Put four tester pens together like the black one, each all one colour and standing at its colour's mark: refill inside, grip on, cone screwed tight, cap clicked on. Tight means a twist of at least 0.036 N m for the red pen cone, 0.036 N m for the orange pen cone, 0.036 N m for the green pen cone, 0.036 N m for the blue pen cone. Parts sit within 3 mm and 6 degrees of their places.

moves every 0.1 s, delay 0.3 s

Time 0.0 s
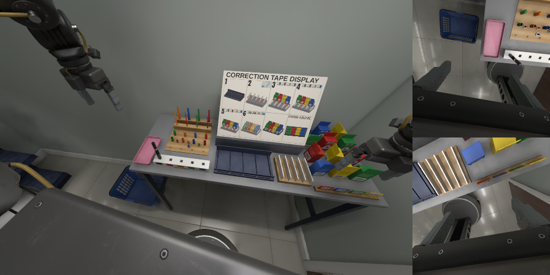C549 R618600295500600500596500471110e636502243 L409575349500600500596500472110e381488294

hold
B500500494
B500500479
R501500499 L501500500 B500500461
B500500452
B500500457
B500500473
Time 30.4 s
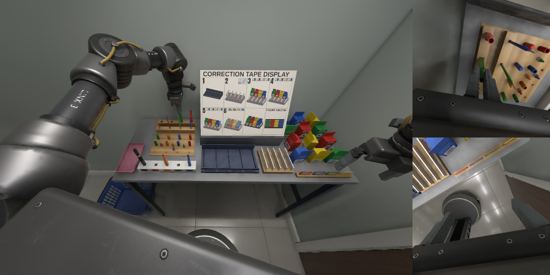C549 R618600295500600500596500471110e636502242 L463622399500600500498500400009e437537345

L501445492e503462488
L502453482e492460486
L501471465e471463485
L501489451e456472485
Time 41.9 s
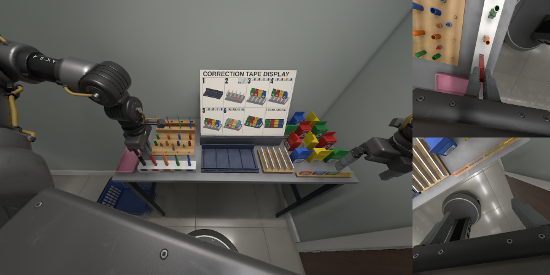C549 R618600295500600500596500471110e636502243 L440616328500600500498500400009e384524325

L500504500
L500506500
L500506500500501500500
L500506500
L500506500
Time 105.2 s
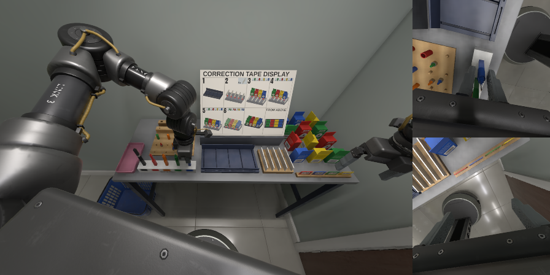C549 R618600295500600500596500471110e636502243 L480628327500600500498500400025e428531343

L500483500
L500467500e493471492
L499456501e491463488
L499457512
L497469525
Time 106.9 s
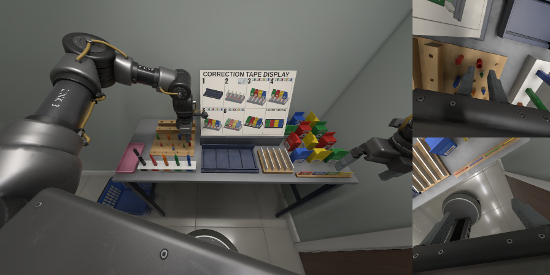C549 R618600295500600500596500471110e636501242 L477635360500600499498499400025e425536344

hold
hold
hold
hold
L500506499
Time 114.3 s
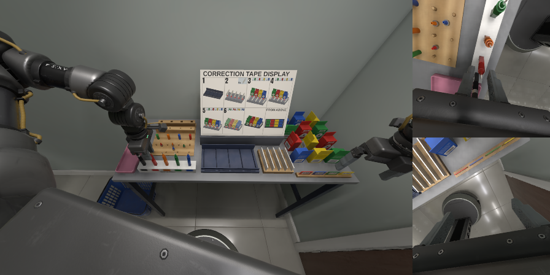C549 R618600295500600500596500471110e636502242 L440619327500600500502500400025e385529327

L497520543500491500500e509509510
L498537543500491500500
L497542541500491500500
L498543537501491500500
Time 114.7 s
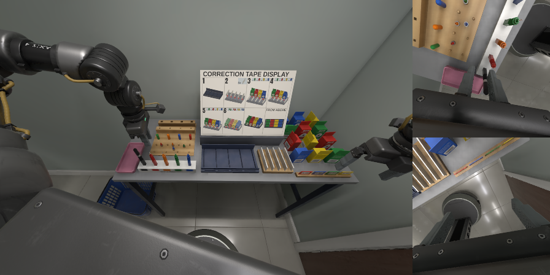C549 R618600295500600500596500471110e636502243 L440610338500600500514500401025e384521324

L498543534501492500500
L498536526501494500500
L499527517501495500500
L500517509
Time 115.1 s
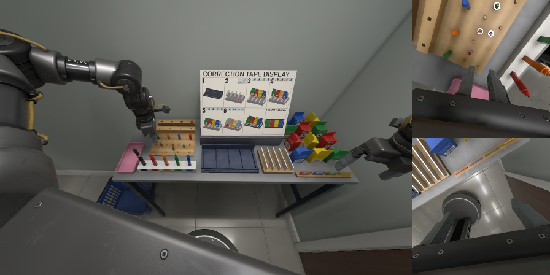C549 R618600295500600500596500471110e636502242 L440626353500600499526499403025e388530330

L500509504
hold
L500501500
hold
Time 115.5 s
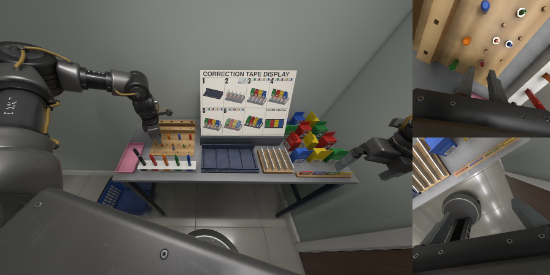C549 R618600295500600500596500471110e636502242 L439636360500600500531500405025e392537334

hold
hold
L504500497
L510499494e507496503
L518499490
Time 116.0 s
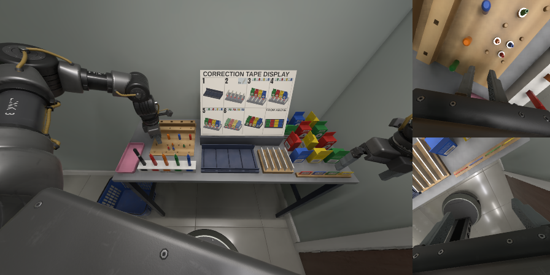C549 R618600295500600500596500471110e636502243 L439637360500600500531500405025e392538334

L523499488
L521500488
L515500491
L508500495
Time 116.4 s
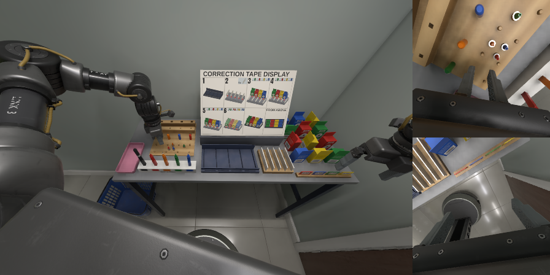C549 R618600295500600500596500471110e636502243 L443636358500600500531500405025e395537335

L504500497
L502500499
hold
hold
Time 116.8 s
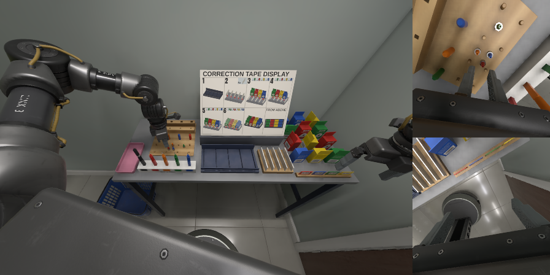C549 R618600295500600500596500471110e636502243 L449636354500600500531500405025e399537337

hold
hold
L500505500
L500510500500499500500
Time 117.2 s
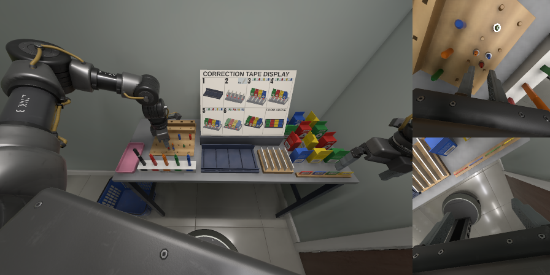C549 R618600295500600500596500471110e636502243 L450636354500600500531500405025e399537337

L500516499
L500519500
L500519500
L500516500
L500511500
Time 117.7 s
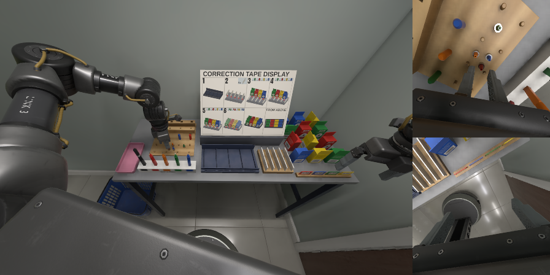C549 R618600295500600500596500471110e636502243 L450640354500600500532500405025e400540338

L500507500
hold
hold
hold
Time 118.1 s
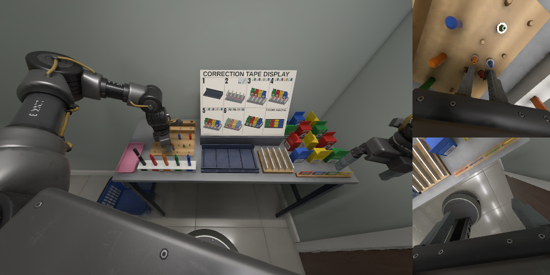C549 R618600295500600500596500471110e636502243 L450646354500600500532500405025e401544339

L500500500500500500475
hold
hold
hold
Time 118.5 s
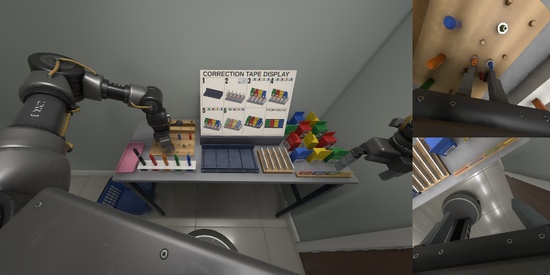C549 R618600295500600500596500471110e636502243 L450647354500600500532500405025e401545339

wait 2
L500491499
L499482499500499500500
L498471496500493500500
L497466492500486500500
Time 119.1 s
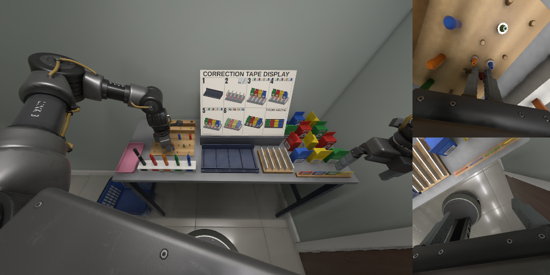C549 R618600295500600500596500471110e636502243 L450647354500600500532500405013e401545339

L496463486500481500500
L494464481499480500500
L492466477499480500500
L491467475499479500500
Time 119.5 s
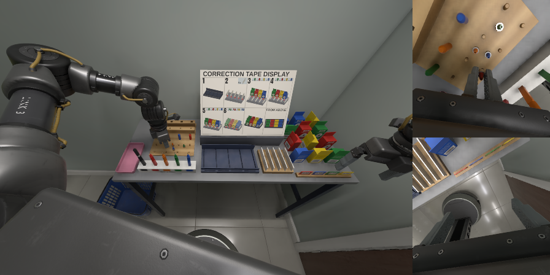C549 R618600295500600500596500471110e636502243 L449636352500600501544500410013e398539337

L491469473500479501500
L491471471499479501500e486478486
L490474469499480500500e488473483
L489478468499480500500e488476483
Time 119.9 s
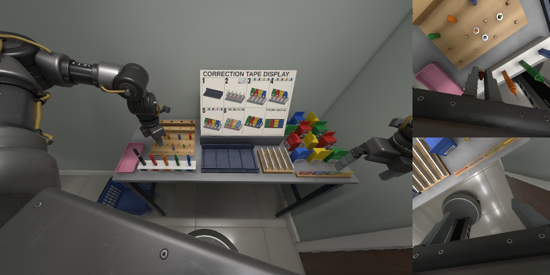C549 R618600295500600500596500471110e636502243 L446622343501600501567500426013e391532332

L491488473499484500500e490487488
L494498481499489500500
L497504490499494500500
L499504497500497500500
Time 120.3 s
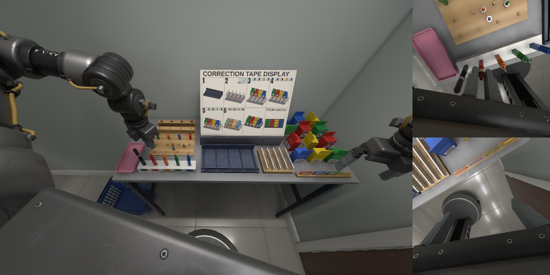C549 R618600295500600500596500471110e636502243 L442612331500600501585500447013e385523326

hold
hold
L500500499
hold
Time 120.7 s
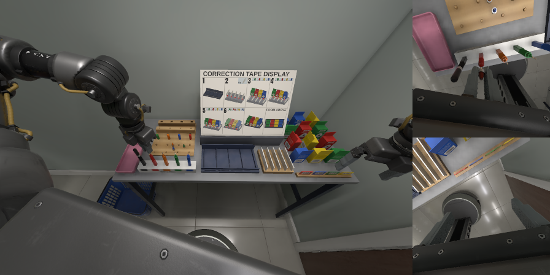C549 R618600295500600500596500471110e636502242 L441613327500600500589500454013e384522324

hold
hold
L500504500
L500509500
L499514500
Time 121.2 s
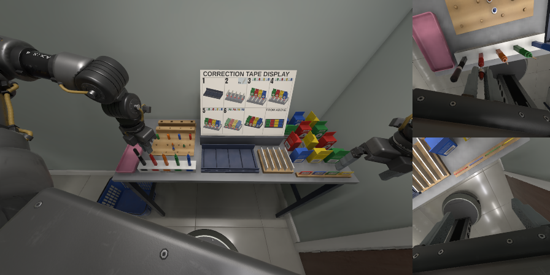C549 R618600295500600500596500471110e636502243 L441613327500600500589500454013e384523324

L500516500
L500513500
L500509500
L500506499
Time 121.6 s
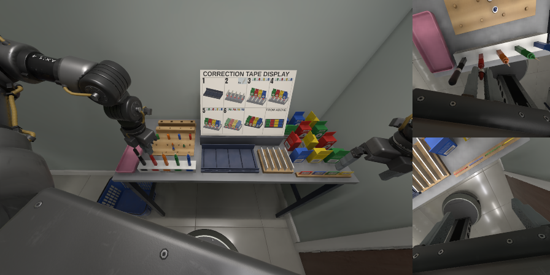C549 R618600295500600500596500471110e636502243 L440616328500600500589500454013e384525326

L500505499
L500503500
hold
hold
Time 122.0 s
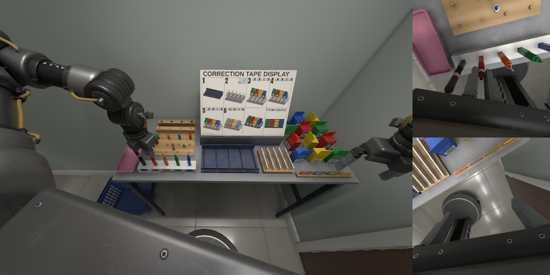C549 R618600295500600500596500471110e636502243 L440620327500600500589500454013e384528327

hold
L500501500500522500500
L500501500500545500500e501499500
L500501500500558500500
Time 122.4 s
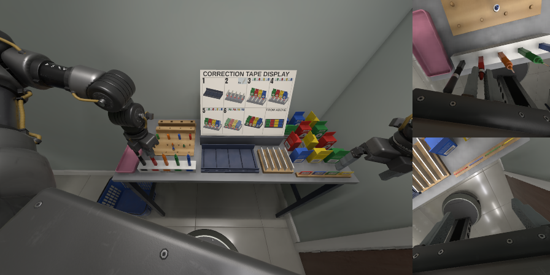C549 R618600295500600500596500471110e636502243 L440621328500600500589500454013e385528327

L500501500500560500500
L500501500500560500500
L500501500500560500500e500502501
L500501499500559500500
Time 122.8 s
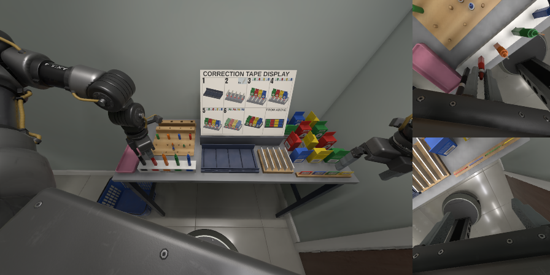C549 R618600295500600500596500471110e636502243 L441621328500600500549500413013e385528327

L500501499500560500500
L500501499500560500500e500501500
L499501500500560500500
L499501500500560500500
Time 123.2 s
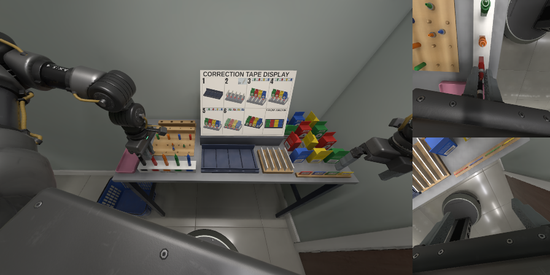C549 R618600295500600500596500471110e636502243 L441621328500600500470500405013e385529327

L500501500500560500500e500502501
L500501500500560500500
L500501500500560500500
L499501500500559500500e500503500
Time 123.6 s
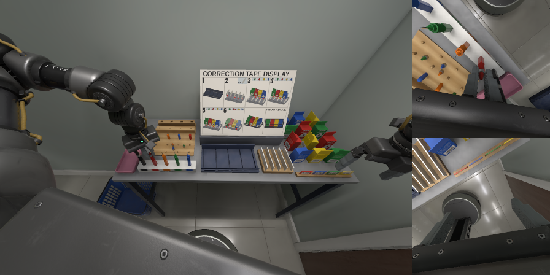C549 R618600295500600500596500471110e636502243 L440621328500600500410500457013e384530327

L499501500500560500500
L500501500500559500500e499499500
L500501500500559500500
L500501500500559500500
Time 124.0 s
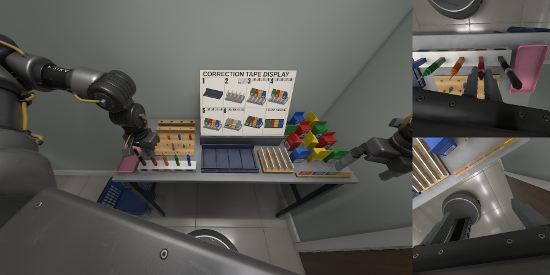C549 R618600295500600500596500471110e636502243 L440621328500600500407500537013e384531328

L500501500500560500500
L499501500500560500500e499501500
L499501500500560500500
L500501500500559500500e500491499
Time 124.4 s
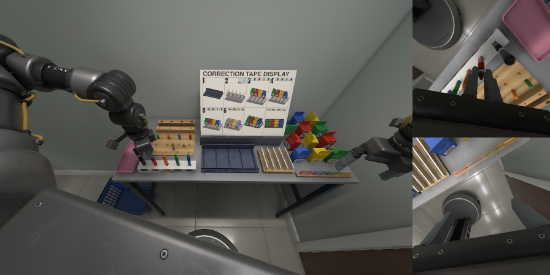C549 R618600295500600500596500471110e636502243 L441621328500600500463500593013e384531328

L500501500500559500500
L500501500500559500500e500494499
L500501500500560500500
L500501500500560500500
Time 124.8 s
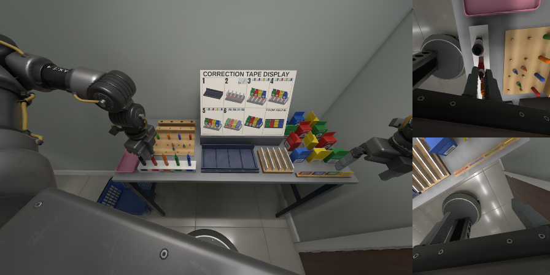C549 R618600295500600500596500471110e636502243 L441621328500600500542500591013e384531328

L500501500500556500510
L500501500499536500508e499499500
L500501500499515500500
L500500500500503500500
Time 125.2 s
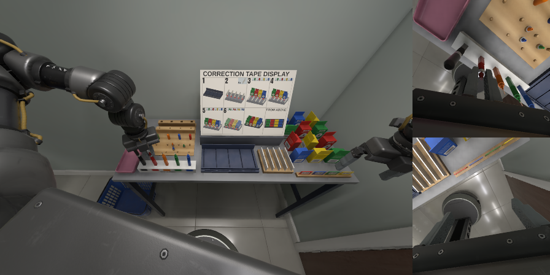C549 R618600295500600500596500471110e636502243 L441621328500600501595500531013e384530327

hold
hold
hold
L500500500500477500500
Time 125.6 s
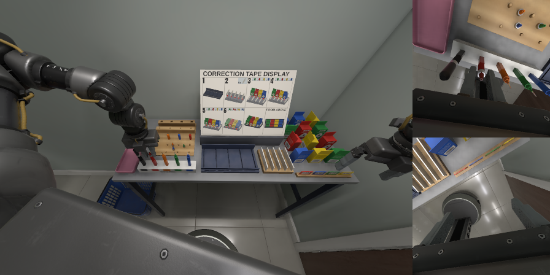C549 R618600295500600500596500471110e636502242 L440622327500600500600500509021e384530327

L500500500500454500500
L500500500500441500500
L500500499500440500500e501497500
L500500499500440500500
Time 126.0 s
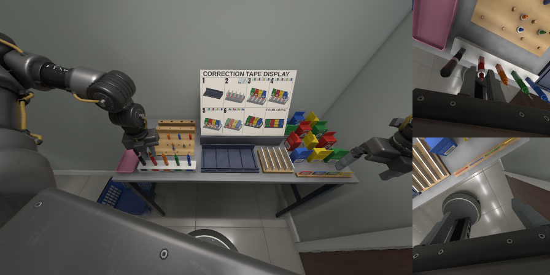C549 R618600295500600500596500471110e636502243 L441621327500600500596500528021e384530327

L500499500500440500500
L500499500500440500500e501497500
L500500500500440500500
L500500500500440500500
